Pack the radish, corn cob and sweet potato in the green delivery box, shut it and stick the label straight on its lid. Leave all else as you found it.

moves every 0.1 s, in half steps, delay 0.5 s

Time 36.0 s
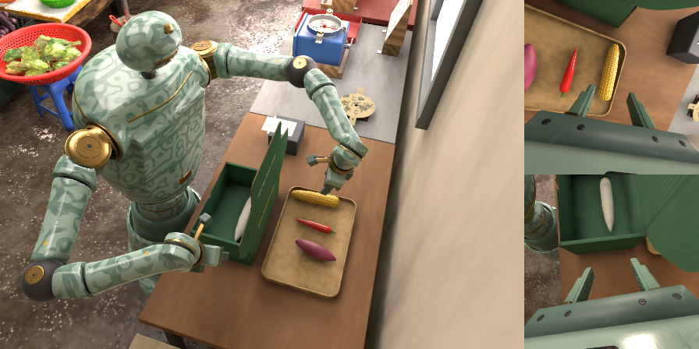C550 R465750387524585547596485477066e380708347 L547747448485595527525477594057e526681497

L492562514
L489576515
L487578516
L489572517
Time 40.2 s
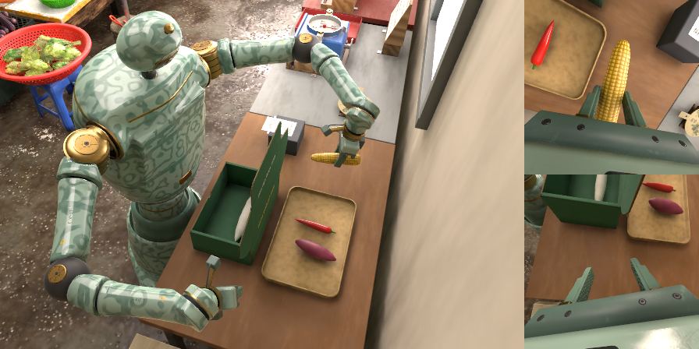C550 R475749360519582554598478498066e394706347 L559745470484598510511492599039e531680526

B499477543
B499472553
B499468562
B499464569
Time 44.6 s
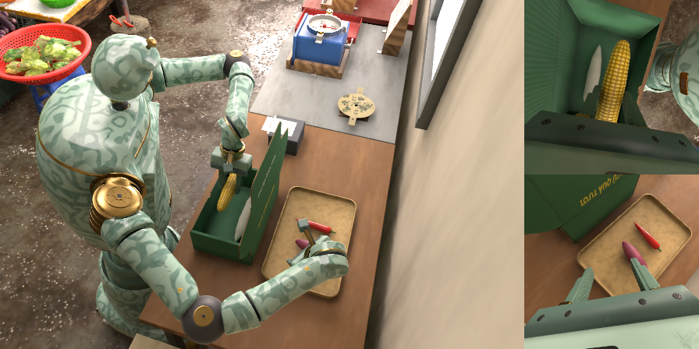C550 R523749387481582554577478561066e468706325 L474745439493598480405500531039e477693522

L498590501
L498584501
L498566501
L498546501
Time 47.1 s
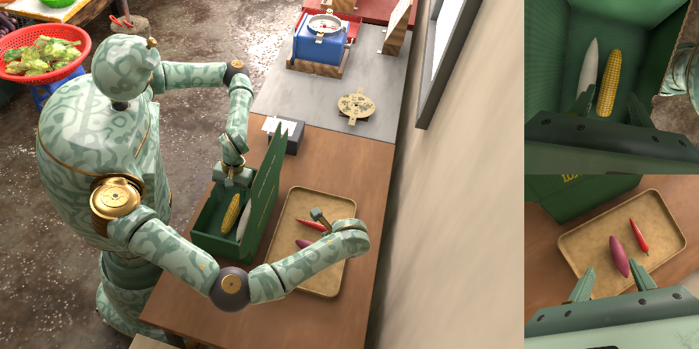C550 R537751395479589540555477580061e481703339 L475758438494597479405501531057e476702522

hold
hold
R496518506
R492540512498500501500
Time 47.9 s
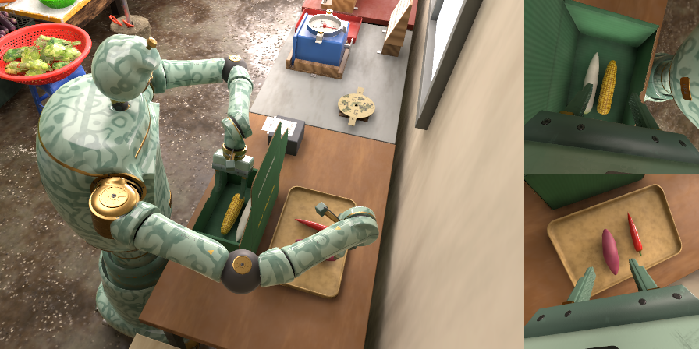C550 R542751397480591535546477586061e486700348 L474748438490594467405501531066e474701528

R489556517
R492540512
R494522507
R497512503
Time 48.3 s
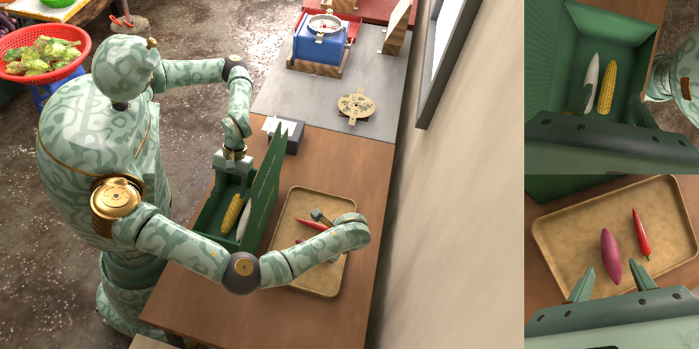C550 R539765401479592534546479586061e486706350 L474748438490594467405501531066e474701528

hold
R498504501
hold
R498504501500500500480
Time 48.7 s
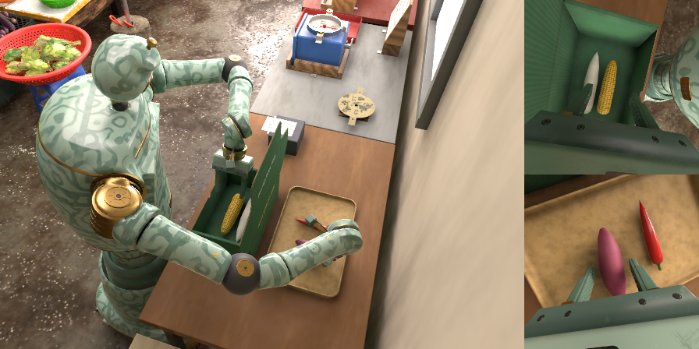C550 R537777404479592534546479586061e485713353 L474748438490594467405501531066e474701528

hold
hold
hold
hold
hold
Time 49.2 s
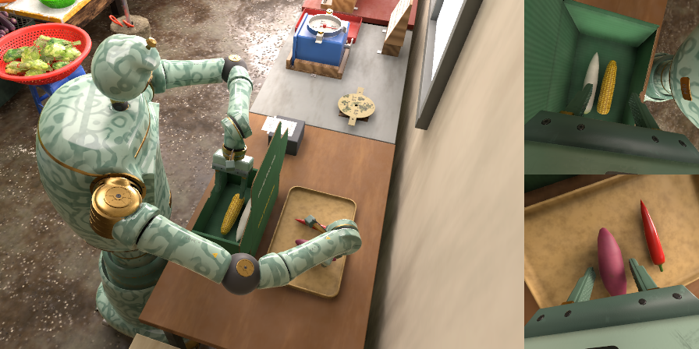C550 R537777405479592533546479586061e485713353 L474748438490594467405501531066e474701528

R500500500500500500495
hold
R500500500502500499495
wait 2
R500500500499500498504
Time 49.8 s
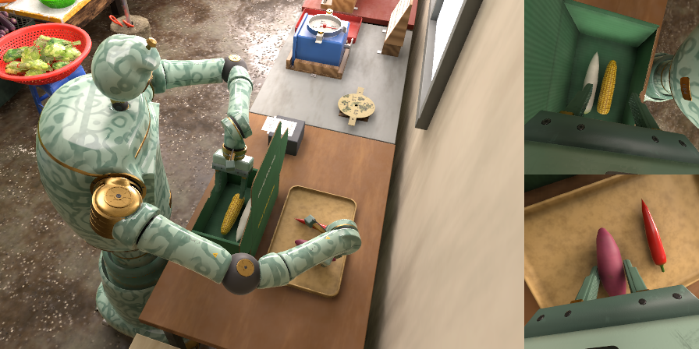C550 R537777405479592533546480586042e485714354 L474748438490594467405501531066e474701528

hold
hold
R500476500
R499450498
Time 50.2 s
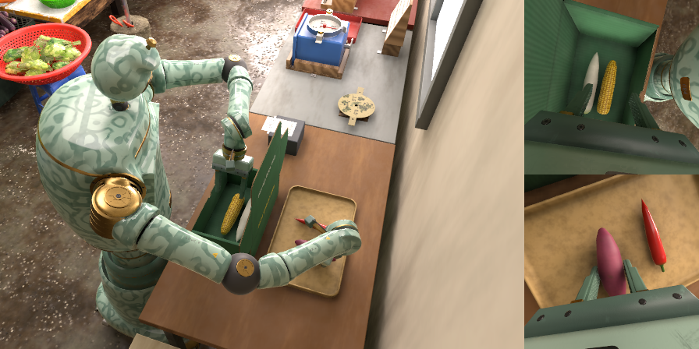C550 R537777405479592534546479586042e485714354 L474748438490594467405501531066e474701528

R499420492500502500500
R495404482502508499500
R494400464502518499500
R494406446504528499500e470472434
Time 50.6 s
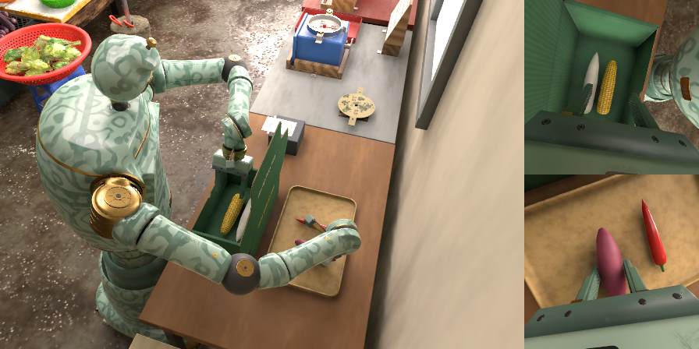C550 R537777405479592533546480586042e485714353 L474748438490594467405501531066e474701528

R494410445506538498500
R495418448505544496500
R497434460503538497500
R498454473504528499500
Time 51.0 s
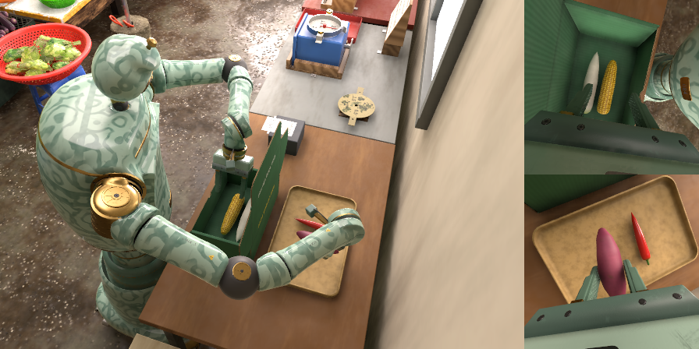C550 R537760402482592534550479584042e485707348 L474748438490594467405501531066e474701528

R499476487
R499492496502504499500
hold
hold
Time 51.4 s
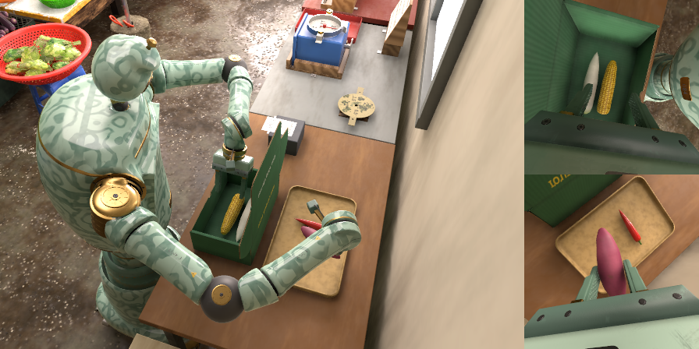C550 R536742391495591540571475566042e477701334 L474748438490594467405501531066e474701528

L498498501
R498490501e501490502 L498492501e498486501
R498476501e497472503 L498478501e496468500
R498460501e495456504 L498464501e491452499
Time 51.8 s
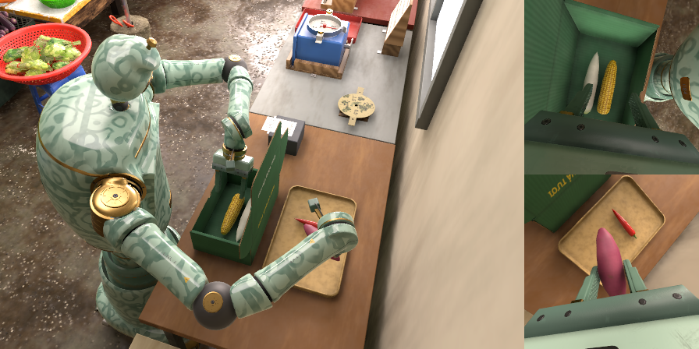C550 R536738388499591542577473558042e474700329 L474748438490594467405501531066e474701528

R496450500e494448507 L498454501e489444498
R497446499e494444507 L498448501e487440499
R498448501e494446507 L497450499e487444499
R498456501e494450507 L500456500e489450498
R500462500e494456507 L500462500e489454498
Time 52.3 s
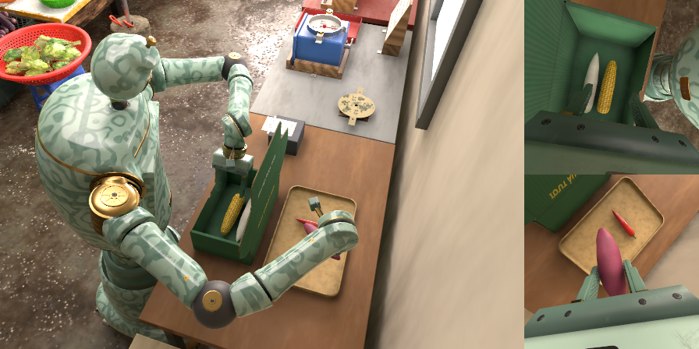C550 R536736388499591542576473559042e474697330 L474746438490594467405501531066e474698528

R500460500e494456507 L500462500e489454498
R498462501e494456507 L498462501e489456498
R498458501e494454507 L498458501e489454498
R500458500e495454508 L498458501e489454498
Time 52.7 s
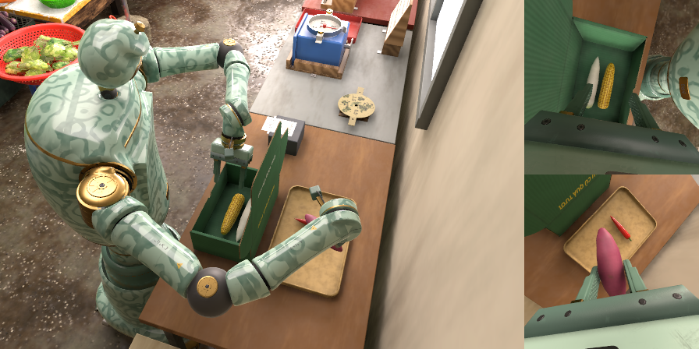C550 R536725388499591542577473559042e473686331 L474736438490594467405501531066e471686528

R500458500e495452508 L500460500e489452498
R500458500e494450507 L500458500e490448497
R498458501e496452506 L500458500e490452497
R498464501e497456508 L498464501e490456497
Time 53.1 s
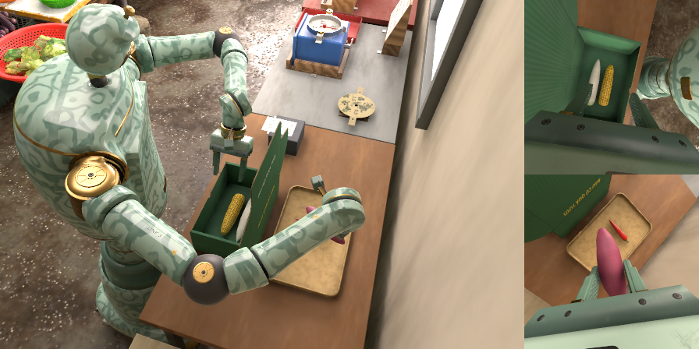C550 R536717388499591542577473559042e472676333 L474727438490594467405501531066e469676527

R500474500e497460508 L498472501e490460497
R500486500e498474505 L500486500e495476498
hold
hold
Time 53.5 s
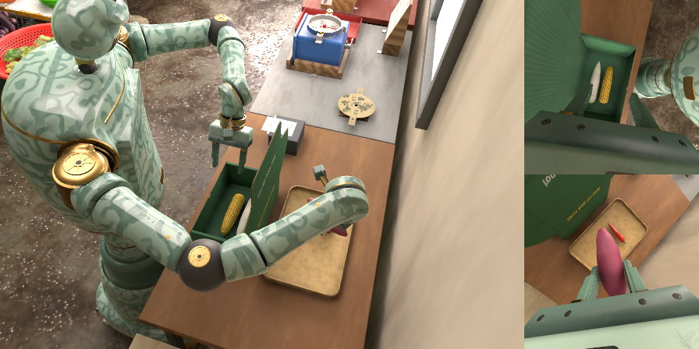C550 R536708388499591542576473559042e471665334 L474718438490594467405501531066e466665527

hold
hold
hold
B498502496
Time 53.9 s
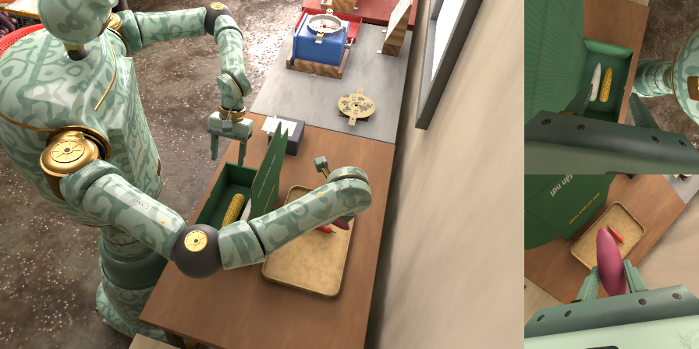C550 R536702388499591542576473559042e470657336 L474712438490594467405501531066e465657526

B493508487
B487517474
B481525462
B476532452
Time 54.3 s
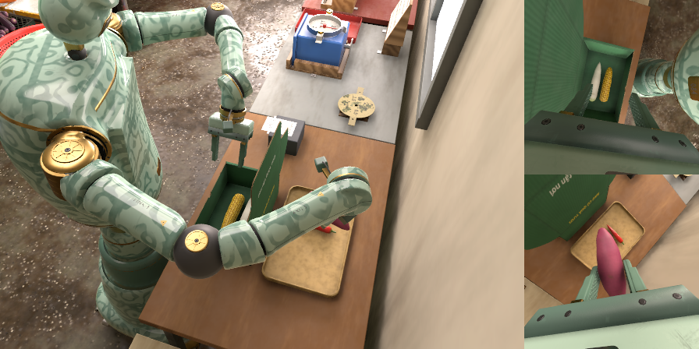C550 R536702388499591542577473559042e470657336 L474713438490594467405500531066e465657526

R496496501 B473537444
B471540439
B470541437
B470541438
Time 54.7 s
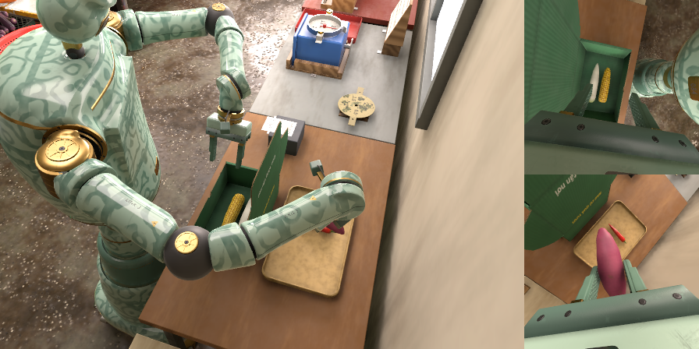C550 R532703385500591542579474556042e463657336 L472713437488594468406500535066e465657526

B472539441
B475534448
B479527458
B484520470
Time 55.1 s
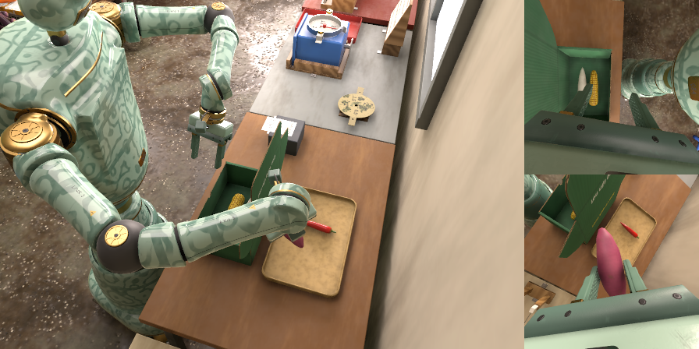C550 R509702377508591542587473542042e433657339 L457713438483594470413500550066e466657527

B491511482
hold
hold
hold
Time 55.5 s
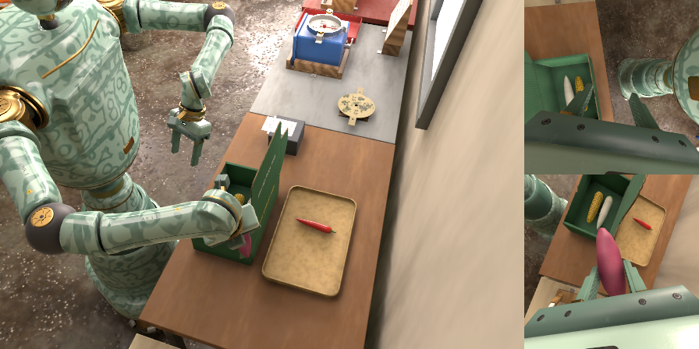C550 R482702373515591539593473527042e402657348 L443713442479594473423501564066e467657527

hold
R497496503500500500500
hold
hold
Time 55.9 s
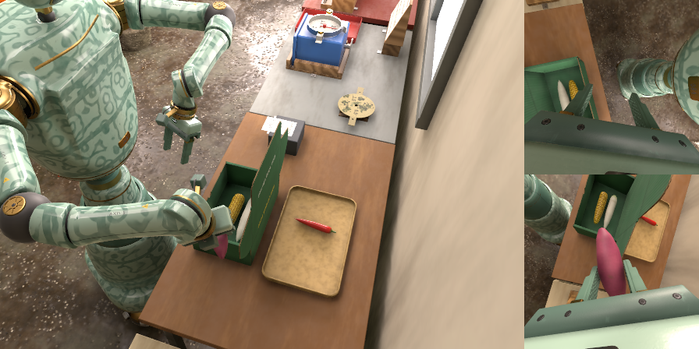C550 R473702372517591538594473521042e391657352 L438713443477594474427501569066e467657527

R496514523501508504500
R492530550501518508500
R491548576500524511500
R493560593501530514500
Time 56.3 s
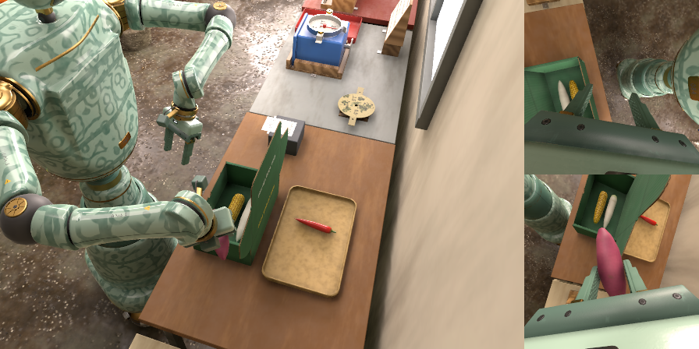C550 R474702372517591539594473521042e392657352 L438713443477594475427501568066e467657527

R495568603501530514500
R497568604501528514500
R502568604501526513500
R506570603501524513500
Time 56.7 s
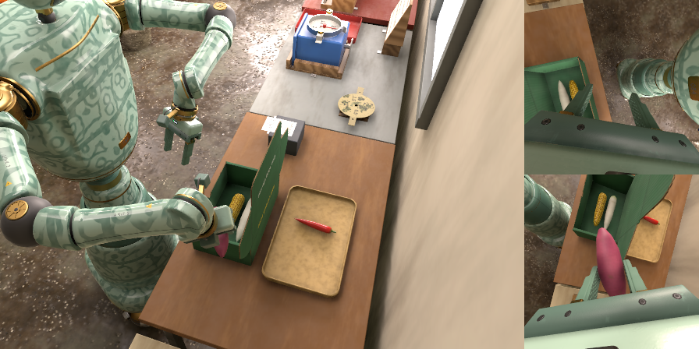C550 R473706377517591538596476515042e391659352 L438713443477594475427500568066e467657527

R510570603500522511500
R514570602502520510500
R519568598501518508500
R521564593501514508500
